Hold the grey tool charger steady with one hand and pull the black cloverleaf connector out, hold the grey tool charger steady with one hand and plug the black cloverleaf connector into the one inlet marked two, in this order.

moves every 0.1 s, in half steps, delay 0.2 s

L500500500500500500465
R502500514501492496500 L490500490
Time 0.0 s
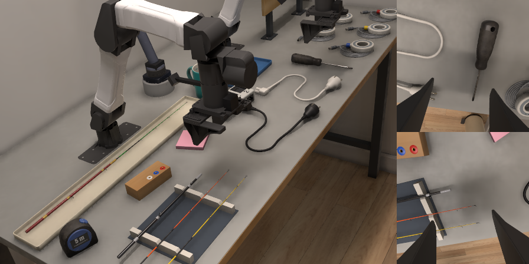C533 R483660487501600500557499582075 L568660609500600499556501583075

R507500535501480488500 L473502473497502500500
R512500561503462480500 L449504451496502499500
R521498587502446470500 L428504425491502499500
R528502604504434461500 L413508409490500497500
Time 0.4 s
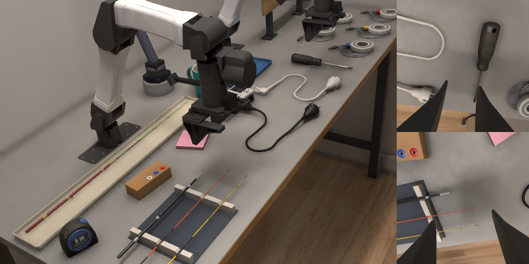C533 R483660490502600501554499584075 L566660607500600499558501582040

R533502614505426456500 L406510399487500498500
R538504617504422454500 L401514395485498497500
R541504617505420452500 L401516391485496497500
R541508617507420450500 L403516392484496498500
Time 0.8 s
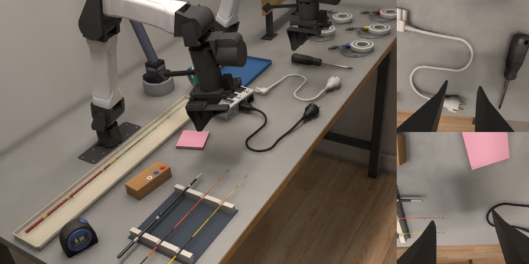C533 R484660508517598507521490597075 L550662594500600496562503578040

R540510618507422450500 L406518392484496498500
R540514621507420450500 L406522394484496498500
R540516621505422449500 L408528396486496499500
R542520619505422449500 L408534398486496499500
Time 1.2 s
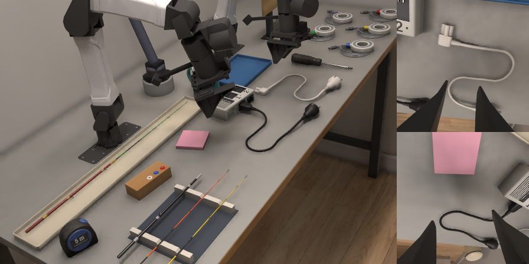C533 R486662527530593519482486597075 L535664579501600490565507576040

R542526619506422448500 L409538397486496499500
R541530607507426450500 L418540405486496499500
R538530590507434453500 L431542415487496498500
R538524567507446460500 L450538433488494499500
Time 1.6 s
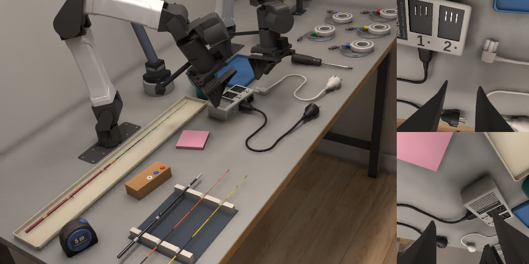C533 R487668544537586535446490583075 L521669566500599486567511574040

R532518548505460466500 L468532449
R529508531504472474500 L483524465492494497500
hold
hold
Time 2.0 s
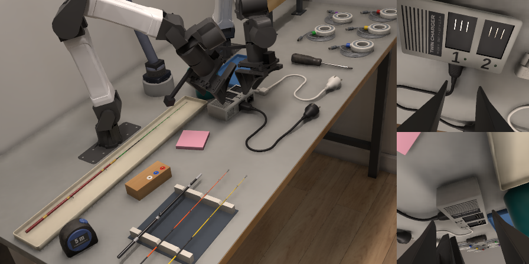C533 R489672552539580545428496569075 L513674558500598482567513573040

R514496508501494491500
R508496506
hold
R506500505504496495500 L502504494497498500500
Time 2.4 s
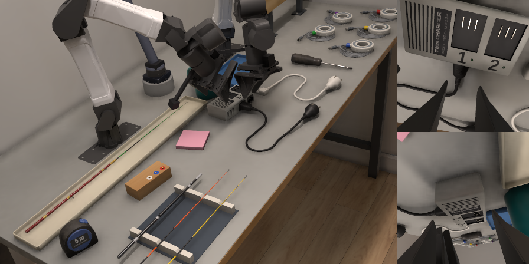C533 R491672553541578547426499567075 L513675557501598481566514574040

R510502507505492494500 L499504492496496502500
R510508510506490492500 L495506489
R512514511508490493500 L492508487495494504500
R509518509 L491510489
R510518507 L490514490496496505500
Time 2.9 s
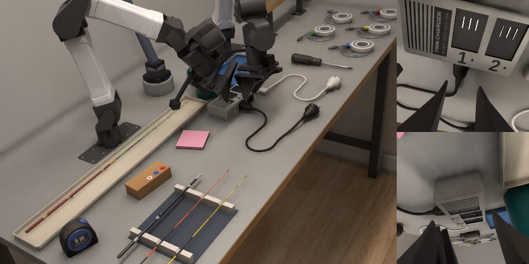C533 R492673554541577548424499565075 L513675557501598480566514574040

R508516506 L491516491
R508514506 L491518491498496503500
R509512504 L490520493500496500500
R509510504 L492522494501498498500
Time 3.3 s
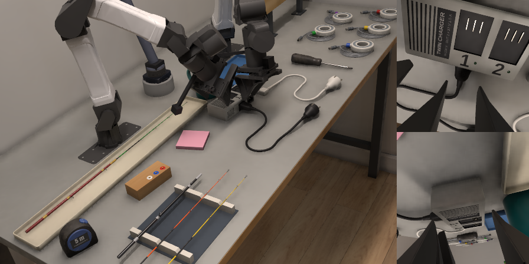C533 R492676554540576550423498564075 L512677556500598480564516575040

R511510505502496494500 L494524495502498497500
R511510508503496492500 L497526498505498494500
R513510509506496492500 L501526498508498493500
R515510511508496489500 L503526500509498491500
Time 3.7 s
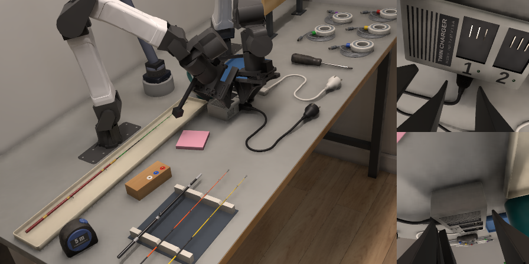C533 R492678554541576551423499564075 L511680556500598481564515575040

R515510511512496487500 L504524498509496491500
R515512511513496485500 L503522500510496490500
R513512509516498485500 L502522501509498491500
R510512507516498485500 L500520503509498491500
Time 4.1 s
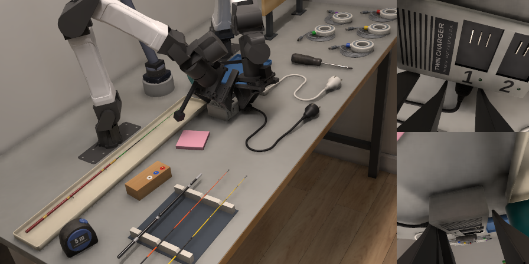C533 R492681555542574553423499563075 L511683556503599484565510575040

R506510505 L500516503508498493500
R506506505513498489500 L500512500506498495500
hold
hold
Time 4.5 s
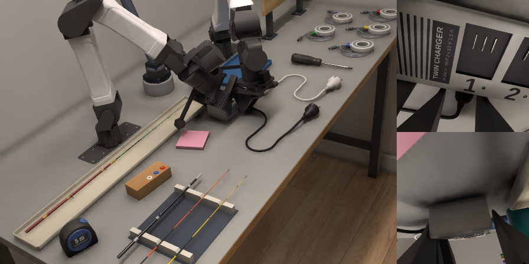C533 R492684555545569557423499563075 L510686556506599487565506575040

R505496506
R504496505502500497485
hold
hold
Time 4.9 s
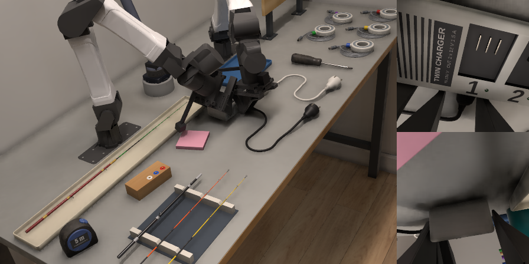C533 R493684555546567559422499563074 L510687555507599488565504576040

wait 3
R482512494497502510500 L500504507504500501500
R462526484493506520500 L499504509504500501494
R440540476488508531500 L499504512506502502500
R420554471484510543500 L497504510504502501476
R400566464478512553500
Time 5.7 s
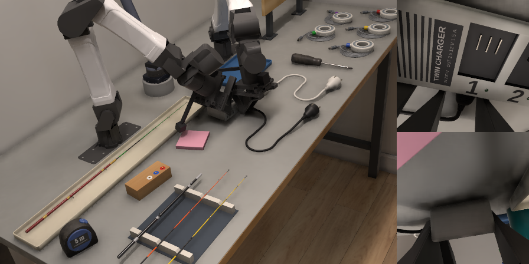C533 R493684555547567558422499563070 L510687556507599489565504576034

R386576459475514561500
R385578458474514563500
R385576458
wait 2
R374562472482508561500 L524496463484498488500
R355560485489504569500 L552488422466492472500
R337556500497498575500 L581476383448488459500
R318554516506494584500 L606462347432482448500
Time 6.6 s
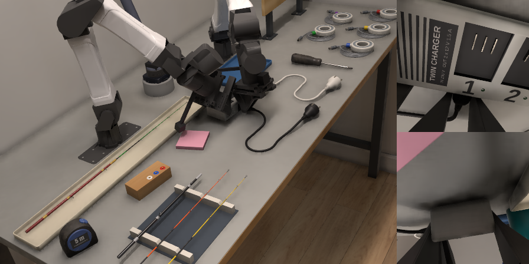C533 R491686554544569557423497564070 L510687556507599489565504576023

R302548531516488591500 L634442316416478436500
R295542536520486591500 L646428304408476430500
R336548504502498576500 L594452371438484452500
R382556468480510557500 L535480446474494481500
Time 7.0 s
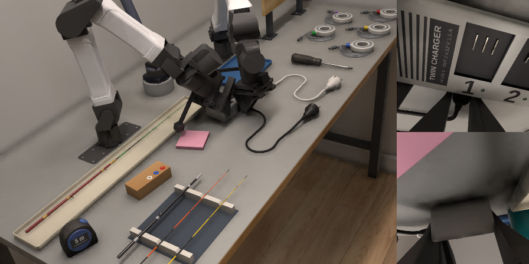C533 R490686555544570557423496564070 L512686554510598486565504576023

R401558455474520556500 L479506522519504519500
R409558451473524554500 L455534576554512542500
L465534571551510539500
L479522556537508527500
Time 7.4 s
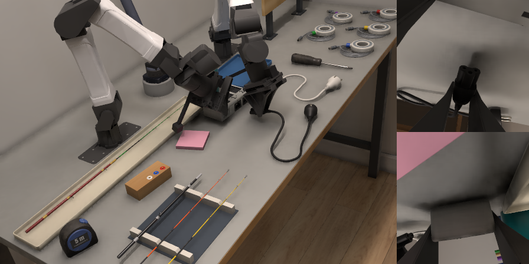C533 R488686555542570558421496561070 L520683543522593471563509577023

R403560459
hold
hold
hold
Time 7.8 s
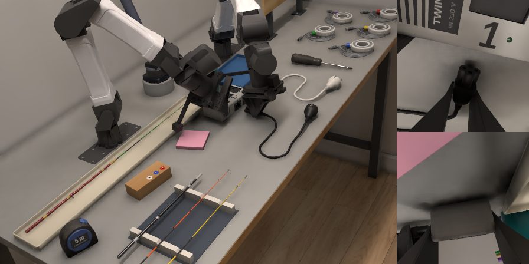C533 R488686554542570558421497562070 L517687549509599487564504577023

hold
R403560459 L505502506500502500500
R402562458478520553500 L514502508497502500500
L523500517496500499500
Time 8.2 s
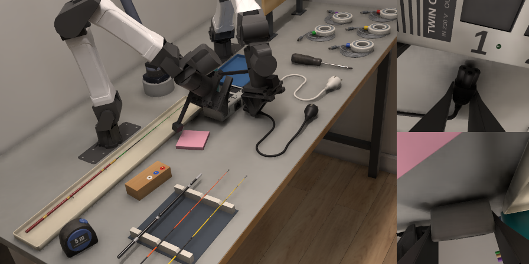C533 R488686554542570558421497561070 L517687550508599488564504576023

R399562458477518552500 L526494522492498497500
L524492528492496497500
R396562459477516552500 L518492530495496496500
R393562459477514552500 L507494528495496496500
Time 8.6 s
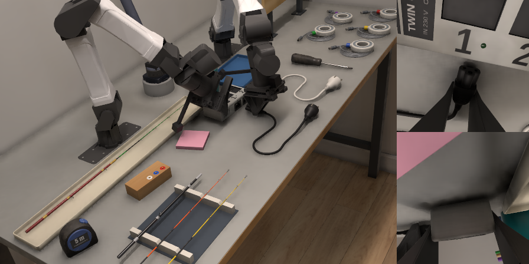C533 R488686554543570557422497562070 L519687554508599488563504577023

L499494522
L495496514
L495498506
R392562461477510555500 L498498503
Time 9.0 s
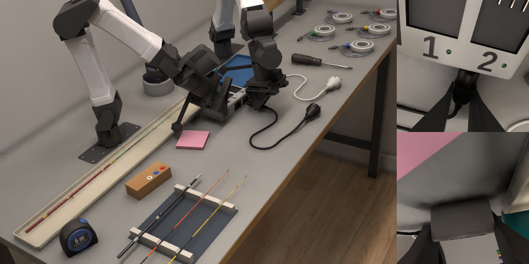C533 R488686554544569557422497563070 L520687559509599487562504578023

L498498503
hold
hold
hold
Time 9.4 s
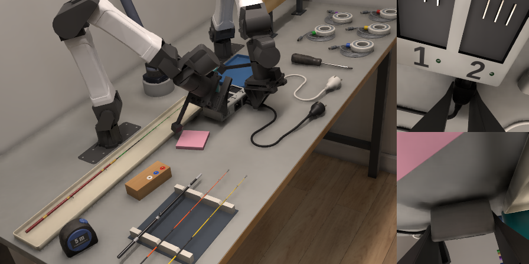C533 R488686554544569557422497563070 L519687560509599487563504578023

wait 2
L502492494498498496500
L501488491498500493500
L499488492
L498490496
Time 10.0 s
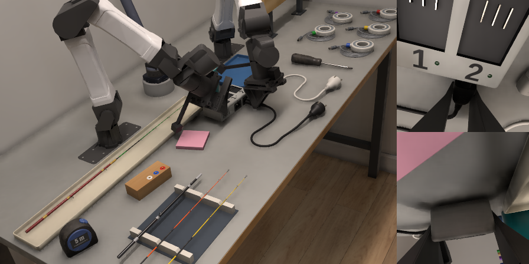C533 R488686554544570557422497563070 L519687560510599487563504578023

L494494505
L493496510
L491496513
L493494512500498497500
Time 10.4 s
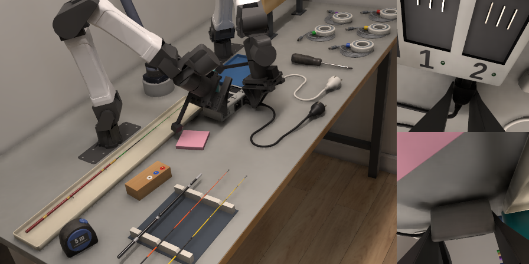C533 R488686554544570557422497563070 L518686560511598486564504577023

L493494512
hold
hold
L497496508
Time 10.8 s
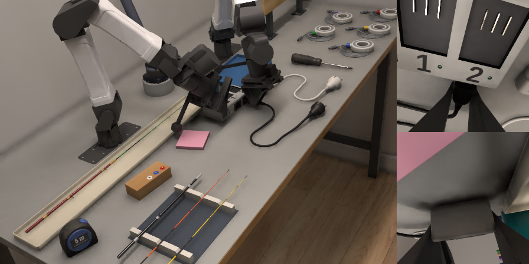C533 R488686554544569557422497563070 L518686561514598485563503577023

L500498507503500502500
hold
L499500509
L495500511
L493502512
hold
L495498511
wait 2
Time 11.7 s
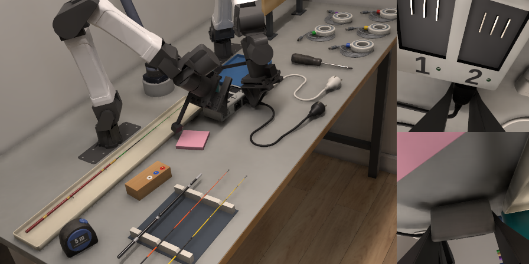C533 R488686554544569557422497563070 L518686561514598485563503577023

R440552439468526536500 L459498557524502518500
R487540416460542518500 L424494601542504533500
R531518394454554499500 L399486644561502545500
R568500374449566482500 L388474673574500554500
R587488360444572474500 L378462694583504563500
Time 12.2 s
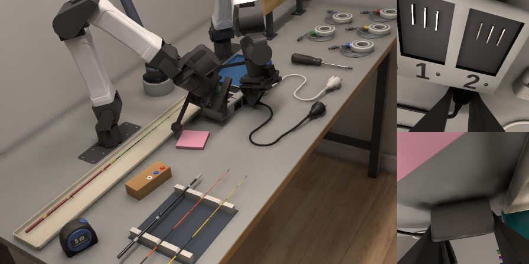C533 R489685554546568557423499564070 L515686563511599488564503577023

R600478353442576468500 L370450705588508569500
R602474349440576464500 L368448698586500568500
R599476352440574466500 L371448683583494566500
R587486358441570472500 L385452668576496558500
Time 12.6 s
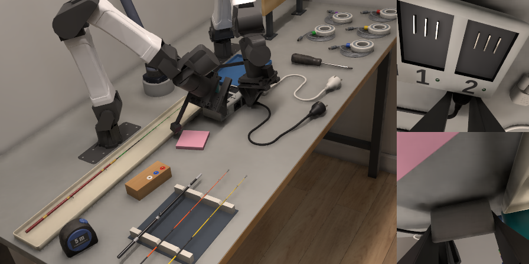C533 R490684553548568556425499566070 L513687566508599490564502577023

R573496363444566479500 L393456660572502555500
R570498363444564479500 L396460659572504555500
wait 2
R543508387454552491500 L421466625557502541500
R515518412463540503500 L445472589539500528500
R482528437472526514500 L469476552523498517500
R450538463480512527500 L494484518508496503500
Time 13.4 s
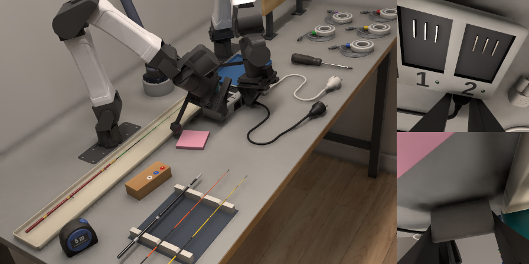C533 R490684553548568556425499566070 L513687565508599490564502577023

R421548489491500540500 L519494487493496490500
R396554511498490550500 L538500461480494480500
R393554514499490552500 L542500456477496478500
R405546512501492546500 L534498460480496480500
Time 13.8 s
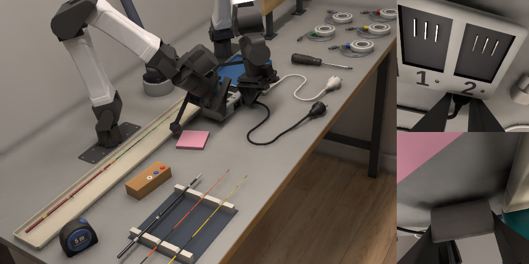C533 R489684553547568556424499565070 L514686564509599488563504578023

R449526505502496524500 L516500485493500490500
R494502501502498501500 L500502507502500497500
R501500498502498497500 L496502512506500499500
R500502500 L496502512
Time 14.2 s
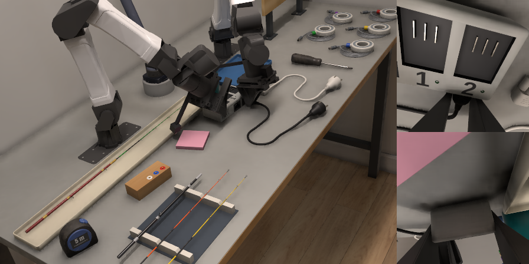C533 R488685555545568558422497563070 L515687563511598486563504578023

L499502512
hold
R493506502500498503510 L502502511504500501517
R493504502 L502500511
L500496510
R488500503500498503500 L499490512506502499500
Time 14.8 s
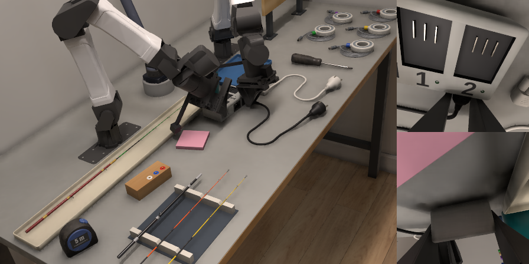C533 R489685554545567558422498563075 L514687564511599487563504578040

R480496500500498507500 L498484513
R472490494500500510500 L500474510
R467482488501506516500 L504464505500502500500
R462470484500512520500 L508450506494504498500
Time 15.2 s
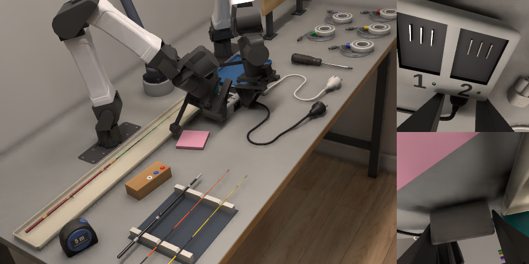C533 R488684554545568558422497563075 L514686565510599488563503578040

R459460482500516524500 L511440513490504497500
R455448477497520528500 L519432521487506498500
R450442471496524529500 L526430532486506499500
R445442460496526529500 L537434547486506499500
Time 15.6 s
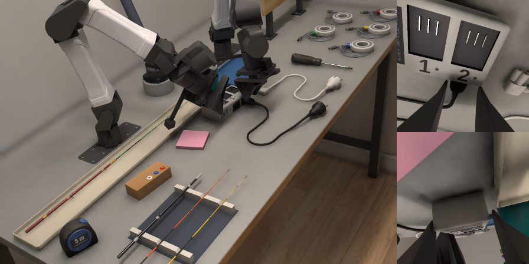C533 R486678552545569557425494566075 L515679565511598484563505578040

R439446451496530526500 L546440563488506499500
R438456442496532526500 L548450567493504500500
R444466442497534525500 L547462561496504499500
R454476451497532525500 L536476549499502502500
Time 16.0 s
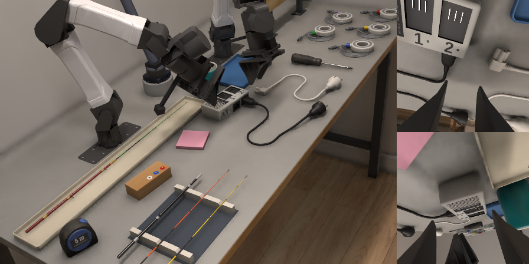C533 R482668546547573550434491575075 L522669571513596476563511577040

R465486467497526520500 L524486538
R474494481498518516500
L502496514
hold
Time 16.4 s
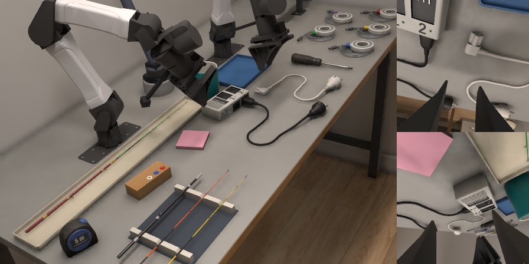C533 R478663540548577543445488583075 L528665577514596474562512578040

hold
hold
hold
hold
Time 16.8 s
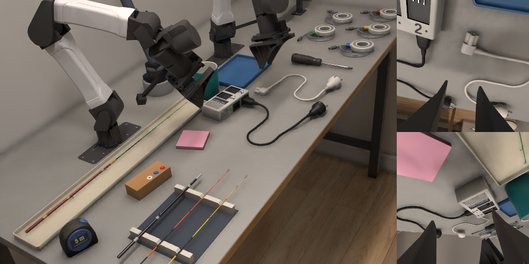C533 R476663539546579541449486585075 L528664579513596474562512577040

hold
hold
hold
hold
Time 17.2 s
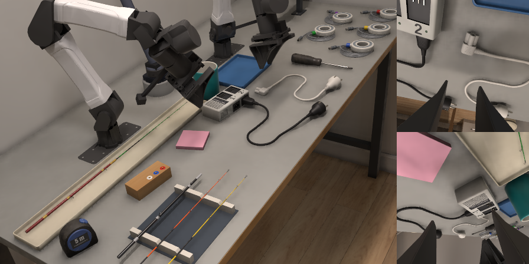C533 R476663539546579541449486585075 L528664579513596474562512577040

hold
hold
hold
hold
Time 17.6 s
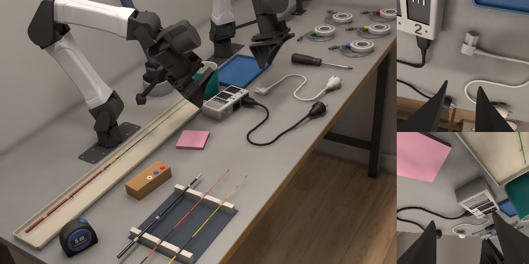C533 R476663539546579541449486585075 L528664579513596474563512577040

done
